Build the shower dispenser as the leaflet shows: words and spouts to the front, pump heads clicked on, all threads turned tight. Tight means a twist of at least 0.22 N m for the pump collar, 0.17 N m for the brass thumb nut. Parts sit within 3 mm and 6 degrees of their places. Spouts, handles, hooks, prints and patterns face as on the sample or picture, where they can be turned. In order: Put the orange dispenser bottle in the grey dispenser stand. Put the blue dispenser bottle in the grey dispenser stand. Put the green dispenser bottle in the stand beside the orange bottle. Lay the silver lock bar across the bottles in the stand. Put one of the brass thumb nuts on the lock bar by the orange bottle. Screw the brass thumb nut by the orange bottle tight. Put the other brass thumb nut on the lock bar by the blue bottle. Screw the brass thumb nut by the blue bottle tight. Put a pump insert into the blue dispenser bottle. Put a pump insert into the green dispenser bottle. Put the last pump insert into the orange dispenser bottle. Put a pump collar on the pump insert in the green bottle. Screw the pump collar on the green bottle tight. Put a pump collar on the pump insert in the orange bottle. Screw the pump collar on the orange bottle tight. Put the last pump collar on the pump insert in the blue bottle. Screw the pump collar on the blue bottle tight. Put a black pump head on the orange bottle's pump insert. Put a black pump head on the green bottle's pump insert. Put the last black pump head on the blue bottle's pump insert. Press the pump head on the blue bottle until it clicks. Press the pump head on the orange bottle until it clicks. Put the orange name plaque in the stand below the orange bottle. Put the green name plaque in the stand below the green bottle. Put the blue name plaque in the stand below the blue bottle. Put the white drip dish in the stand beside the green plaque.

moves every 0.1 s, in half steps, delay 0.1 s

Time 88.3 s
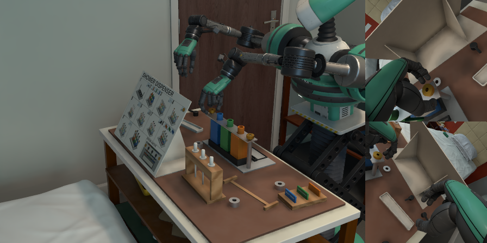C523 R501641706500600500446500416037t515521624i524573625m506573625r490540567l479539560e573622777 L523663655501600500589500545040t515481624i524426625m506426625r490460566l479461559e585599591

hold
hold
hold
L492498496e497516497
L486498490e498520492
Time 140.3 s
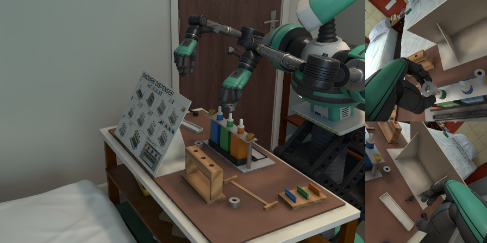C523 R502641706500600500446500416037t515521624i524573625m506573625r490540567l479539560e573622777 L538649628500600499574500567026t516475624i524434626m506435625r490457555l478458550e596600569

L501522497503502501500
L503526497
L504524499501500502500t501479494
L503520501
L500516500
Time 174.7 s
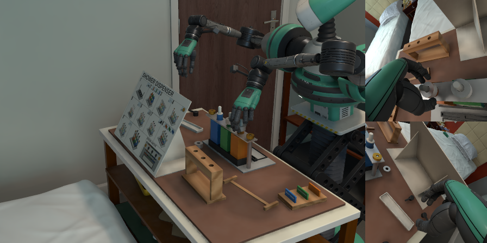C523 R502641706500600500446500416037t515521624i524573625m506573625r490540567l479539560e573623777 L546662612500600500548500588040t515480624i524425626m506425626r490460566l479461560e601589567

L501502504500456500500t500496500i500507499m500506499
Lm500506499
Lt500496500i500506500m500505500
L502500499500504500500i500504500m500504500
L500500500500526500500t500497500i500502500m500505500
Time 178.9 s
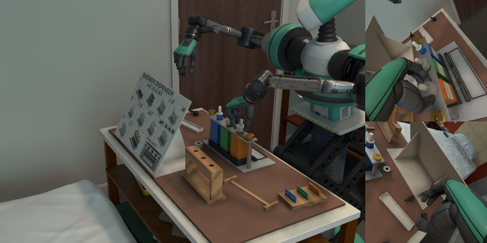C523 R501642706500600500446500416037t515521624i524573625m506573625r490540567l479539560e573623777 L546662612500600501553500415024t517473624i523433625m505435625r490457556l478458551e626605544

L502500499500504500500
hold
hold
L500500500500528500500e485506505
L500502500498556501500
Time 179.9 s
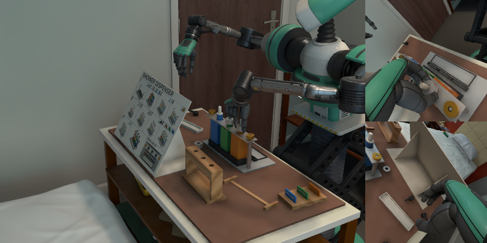C523 R501642706500600500446500416037t515521624i524573625m506573625r490540567l479539560e573623777 L545662612500600500505500400022t523472624i523432626m504437625r490457556l478458551e617610548

Lt486466484
hold
hold
R503500501
R501502504
R502508506500498500500
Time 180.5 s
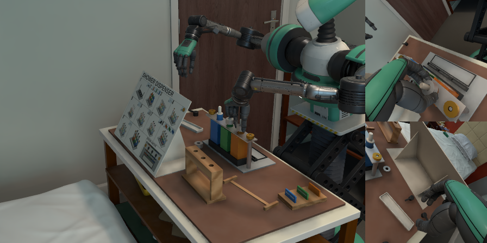C523 R501642706500600500446500416037t515521624i524573625m506573625r490540567l479539560e573623777 L546662612500600501505501400022t523472624i524433625m504437625r490457556l478458551e617610548

R501512508499496498500
R501516510501494497500e499514496
R499522511501492497500e496520495
R501526508499490498500e499522496
R502532506499488496500e499526496
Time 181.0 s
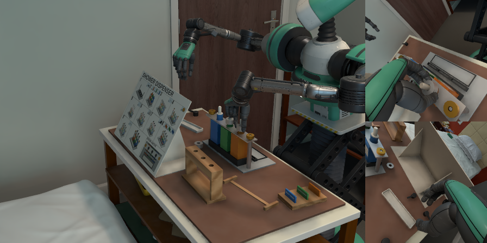C523 R501648709502600500452501413037t515521624i524573625m506573625r490540567l479539560e573627776 L546662612500600501505501400022t523472624i524433625m504437625r490457556l478458551e617610548

R501534502497484497500e496528493
R501536497497482497500e493530490
R503540491497480497500e489532487
R505540484497476497500e484536482
R507540475497472499500e481534481
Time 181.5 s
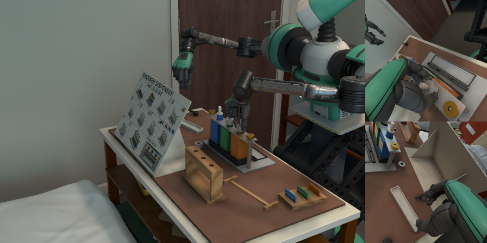C523 R501658707506600498468500405037t515521624i524573625m506573625r490540567l479539560e571635773 L546662612500600500505501400022t523472624i524433625m504437625r490457556l478458551e617610548

R506540467497470499500e476528478
R508538460496468499500e472528473
R508534453496466501500e472528471
R509530449496466501500e469524468
R508524447497466503500e467518469
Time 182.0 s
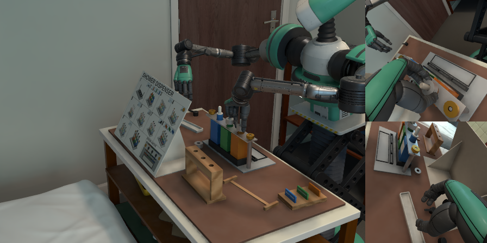C523 R503668695507600497499497400037t515521624i524573625m506573625r490540567l479539560e563643766 L546662612500600500505500400022t523472624i524433625m504437625r490457556l478458551e617610548

R509520449497466505500e467512469
R509518451499466504500e467508469
R508512453499468504500e467502469
R509510457499470504500e472500471 Lt486465484i498521493m502514493
R509506463502474506500e476496476
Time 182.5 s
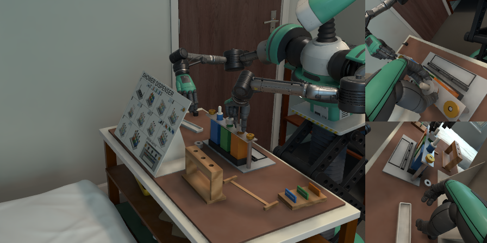C523 R505673682504600498530497405037t515521624i524573625m506573625r490540567l479539560e554644757 L545662612500600501505501400022t523472624i524433626m504437625r490457556l478458551e617610548

R507504470502478506500e479494480
R507502475501482504500e482494483 L506500500
R505500482501486504500e485496486
R505500488501490504500e491498490
R504500492501494502500e494498496
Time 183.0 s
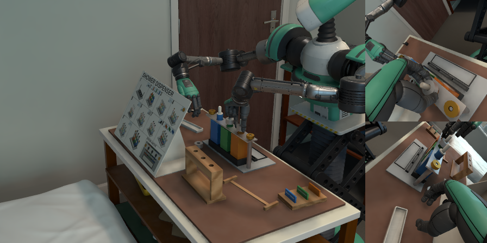C523 R506674676500600500545500411037t515521624i524573625m506573625r490540567l479539560e549643753 L545662612500600501505501400022t523472624i525433626m505436625r490457556l478458551e617610548

hold
hold
hold
Li497520493m501514493
hold
R504498499
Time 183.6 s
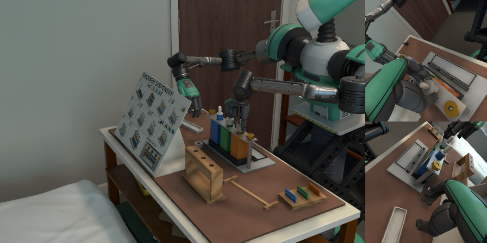C523 R506674676500600500546500411037t515521624i524573625m506573625r490540567l479539560e549643752 L545662612500600501505501400022t523472624i525433626m506436625r490457556l478458551e617610548

hold
hold
hold
R490500474t500496500i500504500m500504500 Lt492482494i498510497m500507497
R478506444 Lt500499500i500501500m500501500
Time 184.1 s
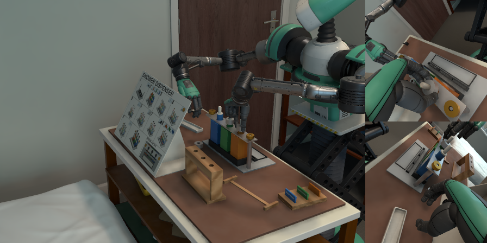C523 R505674674500600500546500411038t515520624i524574625m506574625r490540567l479539560e548644750 L545662612499600500506500400023t523472624i525432626m506436625r490457556l478458551e617610548

R480512418 Lt500501500i500499500m500499500
R497516404 Lt499501500i501499500m501498500
R523516402 Lt498502500i500498500m501497500
R543520413498500501500 Lt498503500i500498500m501497500
R542534442 Lt495509500i499493499m501490500r500502503l500501503
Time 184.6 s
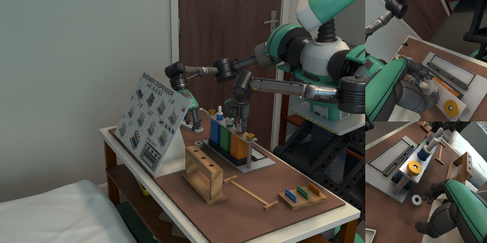C523 R507679650500600500546500411044t515517624i524577625m507577625r490540567l479539560e542650733 L545662612500600500504500400029t524475624i526429626m506434625r490457556l478458551e616610548

R528544470 L506496500t494507500m501488500r500503504
R513530489 L505472503t494504501i499497500m501489501r500502506l501502506
L502442499500496500500t496501500i499501500m500497500
L503426491500482500500m500502500l500500503e523466493
L507426477500466500500t498500500r500500502l500500502e541464485
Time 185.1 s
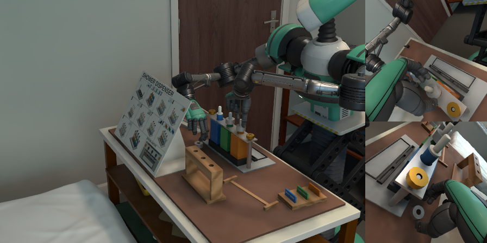C523 R510685646500600500546500411044t515517624i524577625m507577625r490540567l479539560e543653732 L546652611500600500509500400043t516482624i524425625m507423625r490460563l479461557e619606548

L515462449500456500500r500500502l500500502e565482473
L524506423500452500500r500500502e582498467
L526532412499452498500r500500502
L526536416500456500500
L522532432500464500500
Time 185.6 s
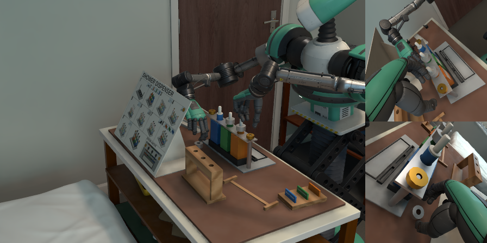C523 R510685646500600500546500411044t515517624i524577625m507577625r490540567l479539560e543653732 L552653592500600501550500413042t515482624i524425625m507425625r490460566l478461559e639606540

L516522451500474500500
L509512474499486498500
hold
hold
hold
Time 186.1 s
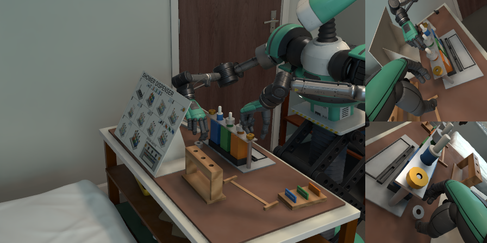C523 R510685646500600500546500411044t515517624i524577625m507577625r490540567l479539560e543653732 L554656586501600501560500420042t515482624i524425625m507425625r490460566l478461559e646608539

L500500500
hold
R497500499
hold
R500500500
hold
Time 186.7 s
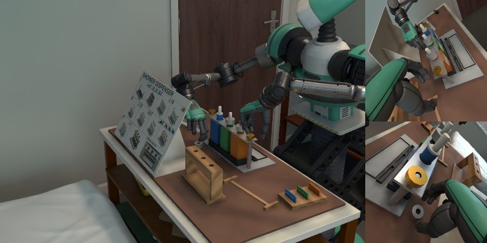C523 R510685646500600500546500411044t515517624i524577625m507577625r490540567l479539560e543653732 L554656586501600500560500420042t515482624i524425625m507425625r490460566l478461559e646608539

hold
R501516497500498500500
R503534495
R503538495500498500500
R502532499t500504500i500497500m500497500
R502518499t500506500i500495500m500495500
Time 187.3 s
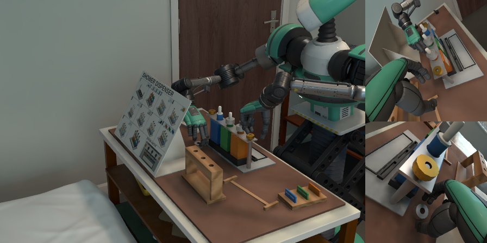C523 R511692645500600500548500412043t515518624i524576625m506576625r490540567l479539560e544656731 L554656586501600500560500420042t515482624i524425625m507425625r490460566l478461559e646608539

R500506500t500506500i500495500m500495500
Rt500505500i500495500m500495500
Rt500504500i500495500m500495500
Rt500504500i500495500m500495500
Rt500499500i500497500m500495500
